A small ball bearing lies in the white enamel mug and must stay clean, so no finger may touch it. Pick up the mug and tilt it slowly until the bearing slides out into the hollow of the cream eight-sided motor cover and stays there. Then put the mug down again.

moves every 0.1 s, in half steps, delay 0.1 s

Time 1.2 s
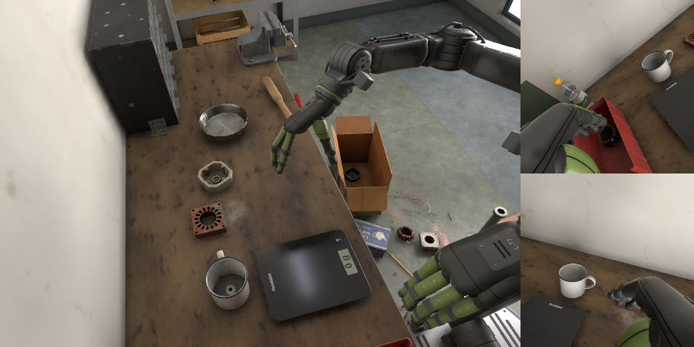C549 R513639374503586449402493481096t515488623i521606624m504606625r487607622l472604602e602617439 L556621300500600500597500524096t515512623i521394624m504394625r487393622l472396602e595577232

R413540459470504497500
R412540457470506495500
R414542456472508494500
R416542458472508494500
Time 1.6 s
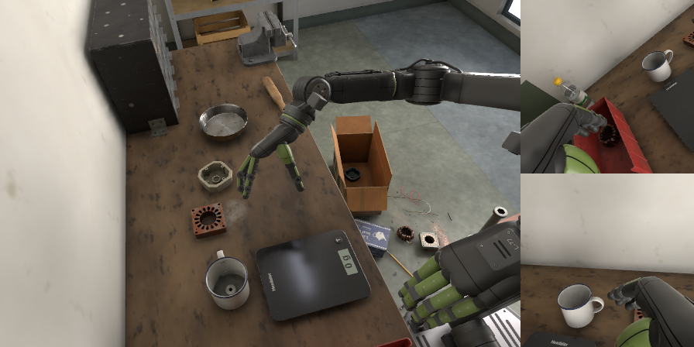C549 R494647364505572431401493486096t515488623i521606624m504606625r487607622l472604602e588630424 L556621300500600500597500524096t515512623i521394624m504394625r487393622l472396602e595577232

R418544455472508494500 L498500502
R419546451470510495500
R431546450472512494500
R444544451475514491500
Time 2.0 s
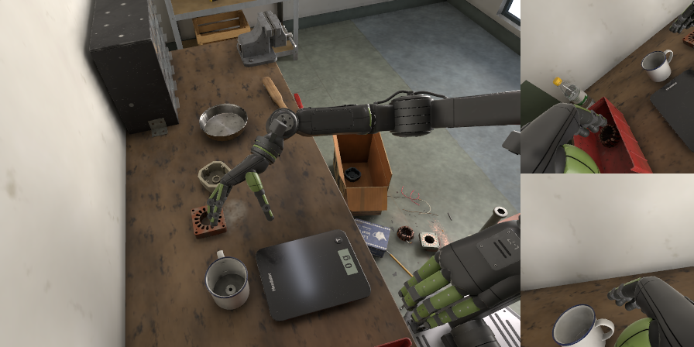C549 R477655352504555416400495492096t515488623i521606624m504606625r487607622l472604602e576636405 L556621300500600500597500524096t515512623i521394624m504394625r487393622l472396602e595577232

R462536461480514492500
R481528471485512495500
R493518485491510498500
hold
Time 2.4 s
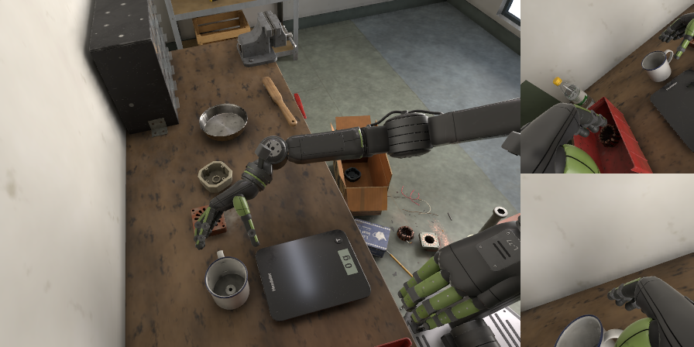C549 R471662344499543410400500501096t515488623i521606624m504606625r487607622l472604602e571638391 L556621300500600500597500524096t515512623i521394624m504394625r487393622l472396602e595577232

R498500500
hold
hold
hold
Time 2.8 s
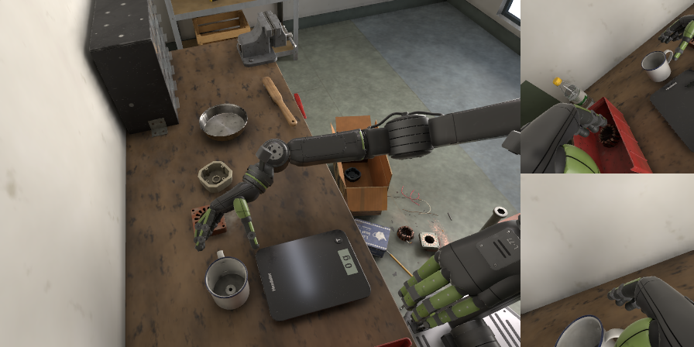C549 R471662343497542409400500503096t515488623i521606624m504606625r487607622l472604602e571639391 L556621300500600500597500524096t515512623i521394624m504394625r487393622l472396602e595577232

R498502502
R497502505
hold
hold
R498504498
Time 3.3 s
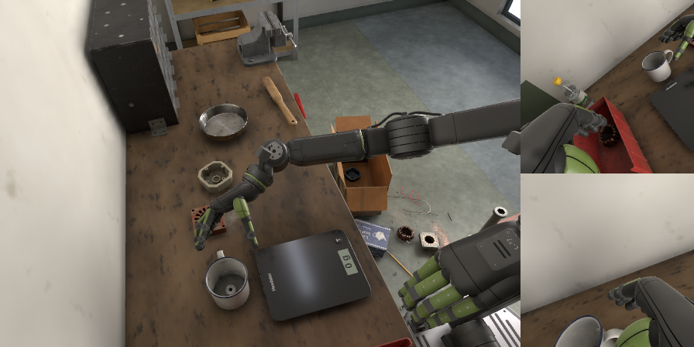C549 R471662344497542409400500503096t515488623i521606624m504606625r487607622l472604602e571639391 L556621300500600500597500524096t515512623i521394624m504394625r487393622l472396602e595577232

R499512486
R497522470
R497532460500498498500
R498536453
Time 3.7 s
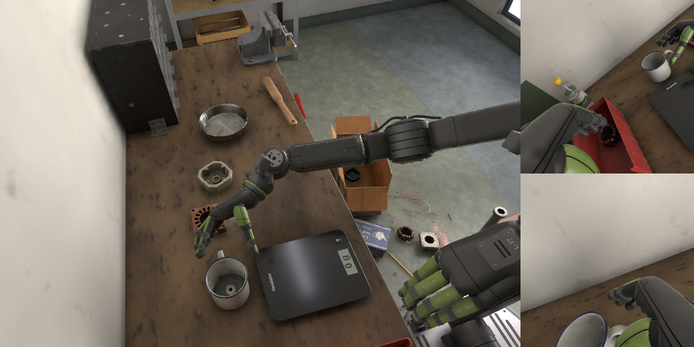C549 R470665339498542409400500503096t515488623i521606624m504606625r487607622l472604602e571640388 L556621300500600500597500524096t515512623i521394624m504394625r487393622l472396602e595577232

R499532459
R499526467
R497520478
R496512484
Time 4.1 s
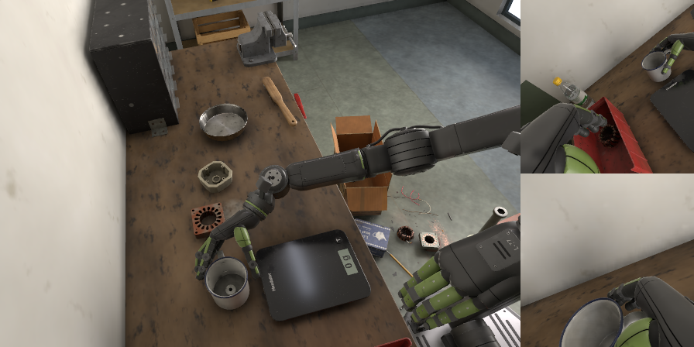C549 R470671331498542409400500502096t515488623i521606624m504606625r487607622l472604602e569640381 L556621300500600500597500524096t515512623i521394624m504394625r487393622l472396602e595577232

R499508494
hold
R498502502
hold
Rt500505501i500495501m500494500r500494500l500496502
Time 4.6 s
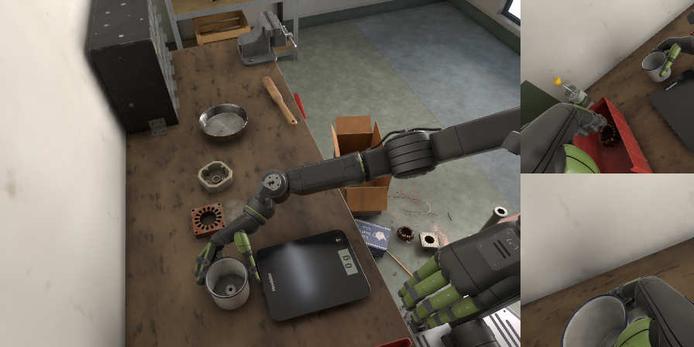C549 R470672329498542409400500502096t515488623i521606624m504606625r487607622l472604602e569640378 L556621300500600500597500524096t515512623i521394624m504394625r487393622l472396602e595577232

Rt500512501i500488501m500488500r500488500l500491505
Ri500486501m500488500r500488500
Rt500513500i500488500m500488500r500488500l501494503
Rt500502500i500501500m500499500r500495500l501495502
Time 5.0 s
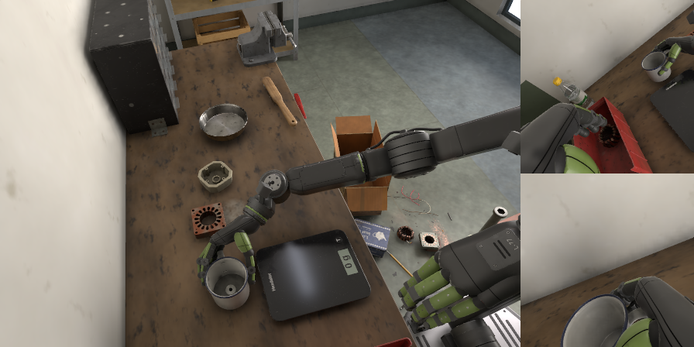C549 R470672329498542409400500502080t515499624i521593626m504594625r488595622l472596607e569640378 L556621300500600500597500524096t515512623i521394624m504394625r487393622l472396602e595577232

Rt500511502i500497501m500500501
Rt501522501i500491501m500498500r500498500
Rt501527500i500487501m500495500r500496500
R498500502t501524499m500494499
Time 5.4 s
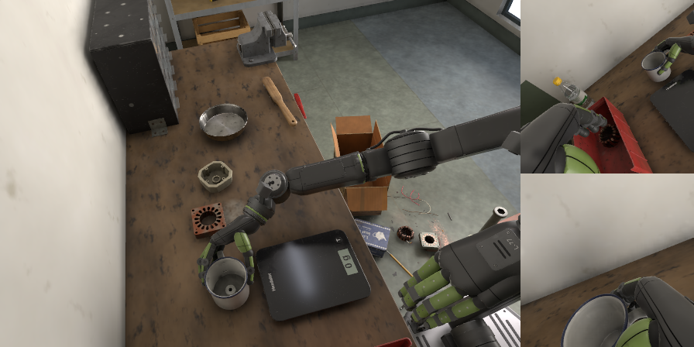C549 R470672329498542409400500502076t515502625i521593626m504594626r487592622l473592608e569640378 L556621300500600500597500524096t515512623i521394624m504394625r487393622l472396602e595577232

R497492503t500525498i499485500m500493499r500495500l500498501
R497480503
R496462501t500524499
R498452502t500525499r501495500e505498532
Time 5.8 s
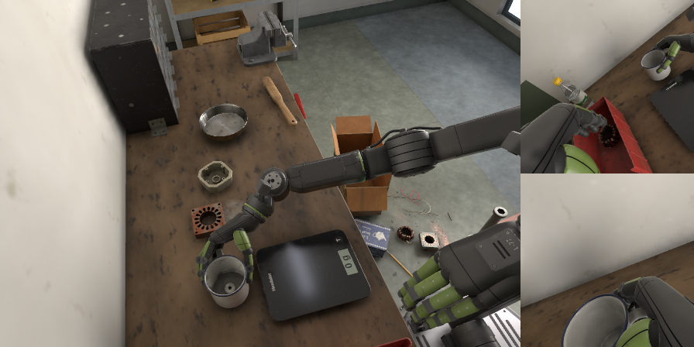C549 R470670329499542409400501502075t516502625i520593626m504593625r487591621l472591608e569640380 L556621300500600500597500524096t515512623i521394624m504394625r487393622l472396602e595577232

R498450502e503494532
R498458502e503492522
R498476502e500496510
Re501498504
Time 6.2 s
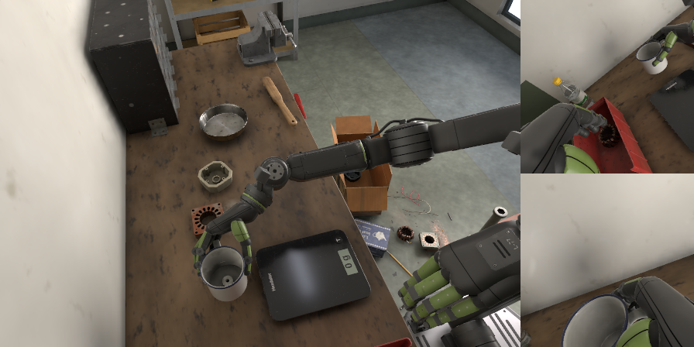C549 R470660329498542409400501502075t516502625i520593625m504592625r487591621l472591609e570639385 L556621300500600500597500524096t515512623i521394624m504394625r487393622l472396602e595577232

R498502500498500500500t498525499i500486501
hold
hold
R497498523504502501500
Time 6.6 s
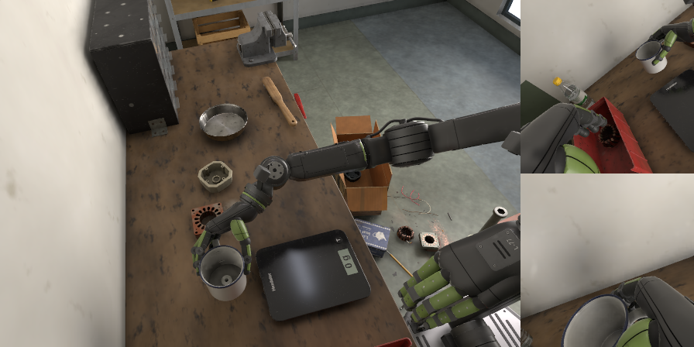C549 R470660329498542409400500502075t515502625i521593626m504592625r487591621l472591609e570639385 L556621300500600500597500524096t515512623i521394624m504394625r487393622l472396602e595577232

R494494546509502502500
R490490574513504503500
R490486589517504504500
R486486602524506505500
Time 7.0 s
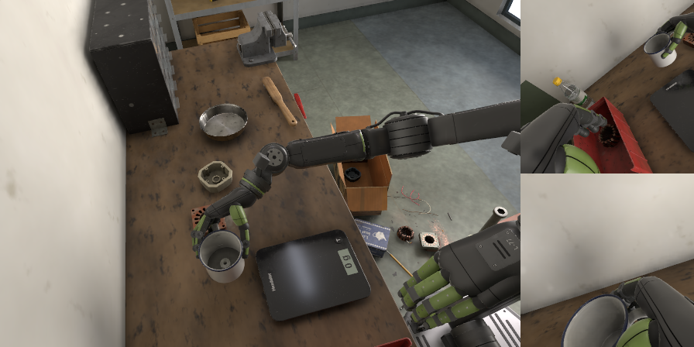C549 R469659340495548413400498504075t515502625i521592626m504592625r488591621l472591609e570638390 L556621300500600500597500524096t515512623i521394624m504394625r487393622l472396602e595577232

R485486606526506504500
R486486610530506505500
R484488610534506505500
R485488606536508504500
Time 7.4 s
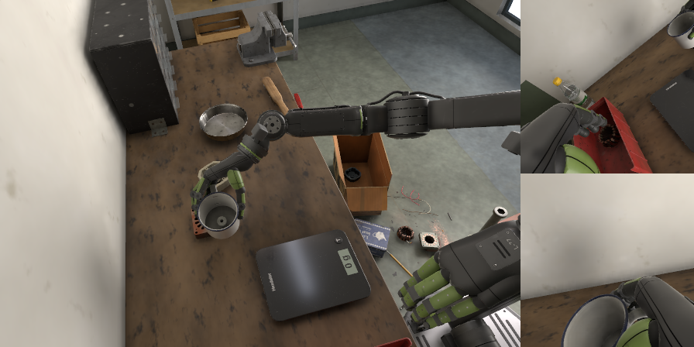C549 R466656363490565425401493508075t515502625i521592626m504592625r488591621l472591609e570632399 L556621300500600500597500524096t515512623i521394624m504394625r487393622l472396602e595577232

R486490602536508506500
R487492595538506506500e499464523
R487496587538506506500e498466519
R487498579538506506500
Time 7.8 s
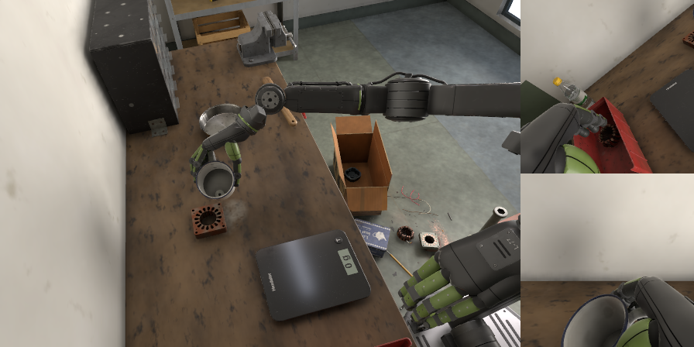C549 R463655385483582446401487511075t515502625i521592626m504592625r488591621l472591609e570624404 L556621300500600500597500524096t515512623i521394624m504394625r487393622l472396602e595577232

R487502571538506504500
R488502564540506503500
R489504558540506503500
R491506549538506504500
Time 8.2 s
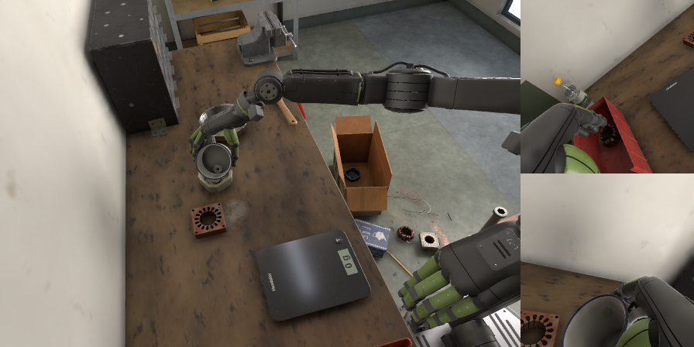C549 R461656401479594472402481511075t515502625i521592626m504592625r488591621l472591609e570619406 L556621300500600500597500524096t515512623i521394624m504394625r487393622l472396602e595577232

R491508543538506504500
R492510539540506503500
R492510535540504503500
R492512527537504502500
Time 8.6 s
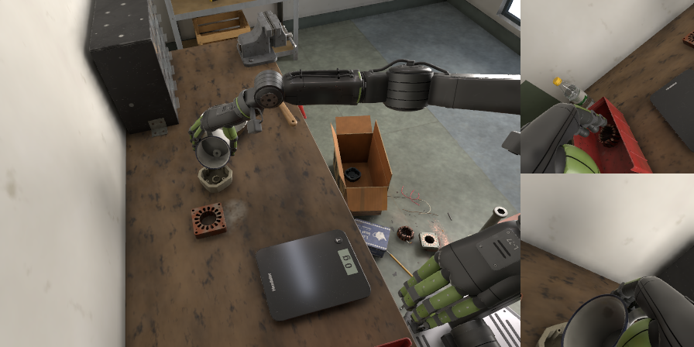C549 R460658411476597501403476509075t515502625i521592626m504592625r488591621l472591609e570618407 L556621300500600500597500524096t515512623i521394624m504394625r487393622l472396602e595577232

R492514520537504502500
R495514515535504502500m501494500r500495501l502500500
R496512509533504501500
R497510505525504500500
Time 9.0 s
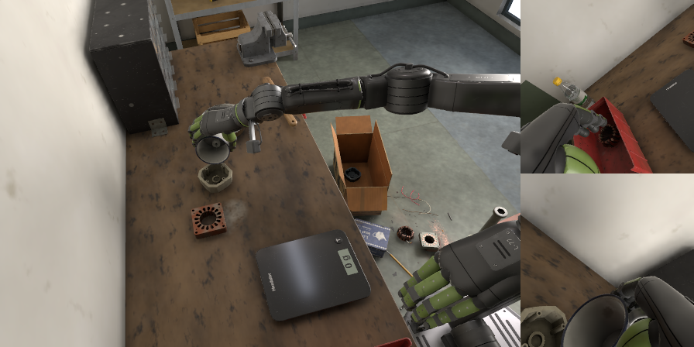C549 R459660416475593527404473505075t515502625i521592626m504592625r488591622l473591608e569619406 L556621300500600500597500524096t515512623i521394624m504394625r487393622l472396602e595577232

R496508501518502500500
R498506502
Rm500494500r500496500l499500500
hold
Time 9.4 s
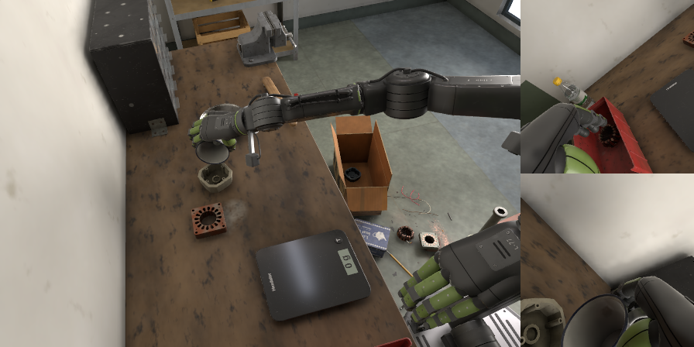C549 R458662416476589538404473504075t515502625i521592626m504592625r487591622l473591608e569620404 L556621300500600500597500524096t515512623i521394624m504394625r487393622l472396602e595577232

hold
R498506500506500499500
R497512497514500499500
R495514495520500499500
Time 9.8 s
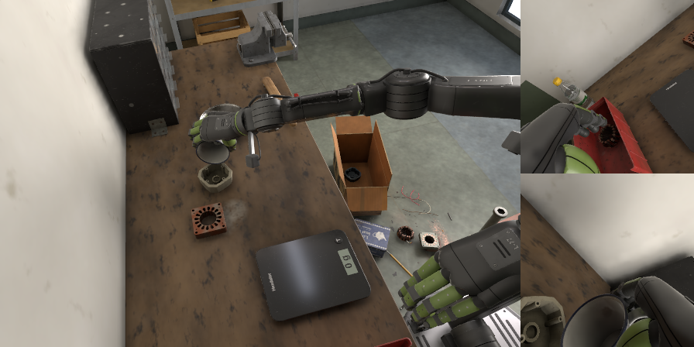C549 R458662416476588540404473503075t516502625i521592626m504592625r487591622l472591609e569620404 L556621300500600500597500524096t515512623i521394624m504394625r487393622l472396602e595577232

R493514495523500501500
R493512497521500501500
R495510495520500499500t497525499i500487500l502501500
R497508497518500498500
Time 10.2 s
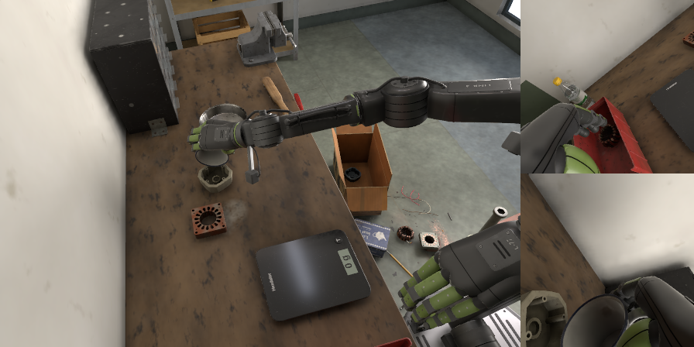C549 R457665416476581554404473499075t516502625i521592626m504592625r487591622l472591609e567622400 L556621300500600500597500524096t515512623i521394624m504394625r487393622l472396602e595577232

R498506492516500498500
R499504494515500501500
R499502494513500501500
R499502494512500499500
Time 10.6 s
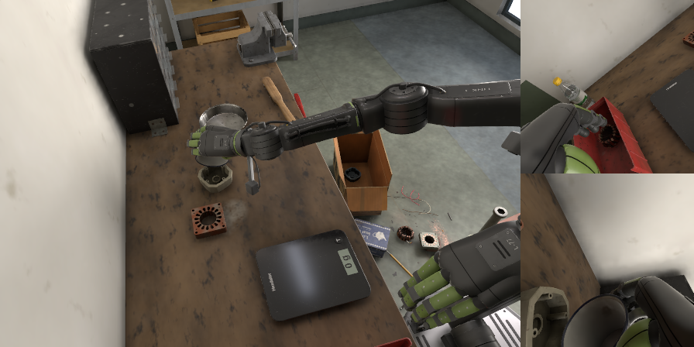C549 R457665415477574563404473496075t514502625i521592626m504593626r487591622l474592608e566623396 L556621300500600500597500524096t515512623i521394624m504394625r487393622l472396602e595577232

R498500492512500499500
R499500494512500499500
R499500496513500501500t500525499m500494500l499500500
R499502496513500501500
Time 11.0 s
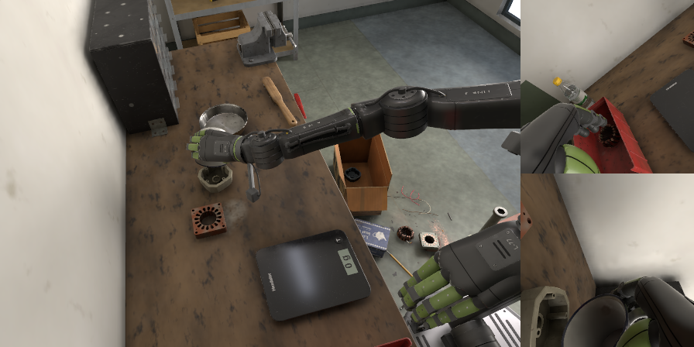C549 R457665413477568569404474494075t514502625i521592626m504593626r487591622l473592608e566623394 L556621300500600500597500524096t515512623i521394624m504394625r487393622l472396602e595577232

R499502494510500500500
R499502494510500500500
R499502496512500499500
R499504496512500499500
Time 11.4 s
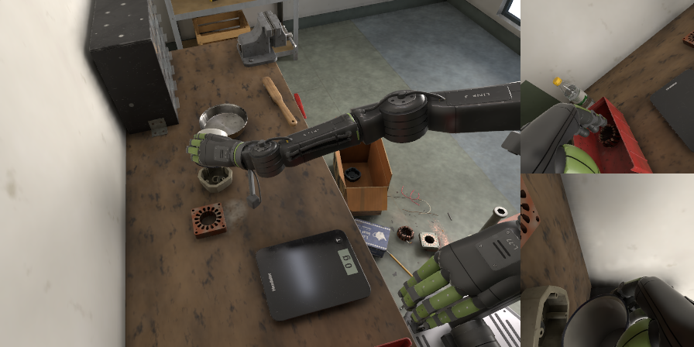C549 R457665412477562575404474491075t514502625i521593625m504593626r487591622l472592608e565624392 L556621300500600500597500524096t515512623i521394624m504394625r487393622l472396602e595577232

R499502494512500499500
hold
hold
hold
